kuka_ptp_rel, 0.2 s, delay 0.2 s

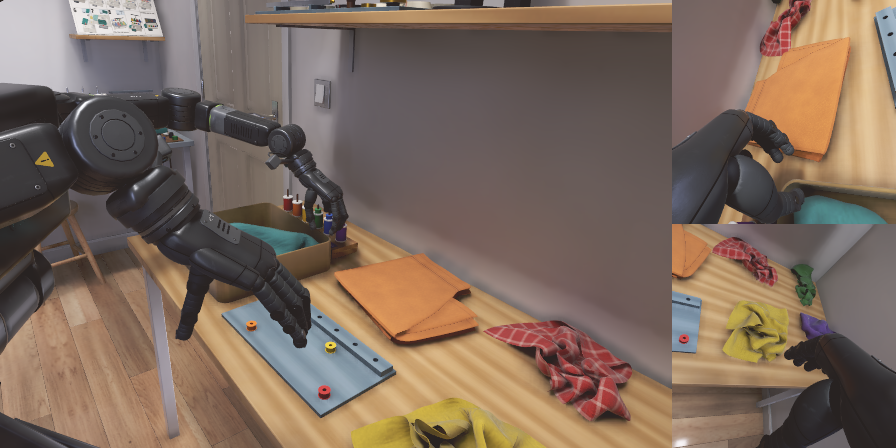R joints 119 80 -101 126 75 -73 48, 421 -327 271, 0 0 -100, 100 0 0, 96, tips 15 -12 123, 21 106 124, 4 106 125, -13 107 122, -28 104 102. L joints 90 55 -96 87 86 -44 4, 577 269 131, 0 0 -100, -87 50 0, 37, tips 14 -21 125, 24 -73 126, 6 -73 126, -10 -40 66, -21 -39 60. Torso joints 271. Base. Camera 456 -741 559, 14 91 -38, 99 -14 3

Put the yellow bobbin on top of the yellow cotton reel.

R: PTP_REL {A1 -0.27, A2 0.01, A3 -0.20, A4 0.02, A5 -0.27, A6 0.27, A7 0.10}
L: PTP_REL {A1 -0.85, A2 -4.90, A3 -0.52, A4 -0.01, A5 -2.01, A6 0.97, A7 2.31}
L: GRIP(36.6)
SET_torso({t1 1.8})
